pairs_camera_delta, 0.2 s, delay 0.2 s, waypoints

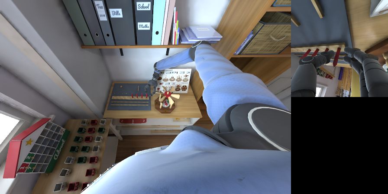R 36 -39 1155, -35 84 42, 91 41 -6, 26, tips 0 -26 176, 15 23 178, -15 23 178. Base. Head -23 53. Camera 975, 0 -60 -80

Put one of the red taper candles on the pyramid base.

position x=-2 y=+1 z=+7 rotation rx=+1.5 ry=-4.6 rz=-2.9 grip=-1 thumb thumb_x=+0 thumb_y=+1 thumb_z=+0 index index_x=+0 index_y=+0 index_z=+0 middle middle_x=+0 middle_y=+0 middle_z=+0 | base forward=+0 left=+0 turn_left=+0.0 | head pan=+0.1 tilt=-0.1
